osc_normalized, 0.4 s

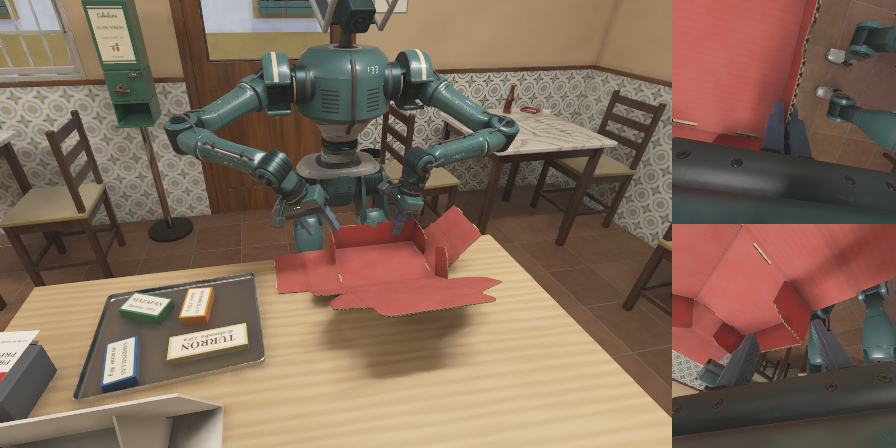R 449 -145 974, -13 51 -85, -46 -79 -40, 60. L 393 72 903, 0 -20 -98, -100 0 0, 3. Base. Camera 1209 -271 1474, -83 17 -54, 20 98 1

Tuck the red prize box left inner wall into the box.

[0.226, -0.271, -0.005, 0.384, 0.387, -0.539, -1.00, 0.000, 0.000, 0.000, 0.000, 0.000, 0.000, 1.00, 0.000, 0.000, 0.000]
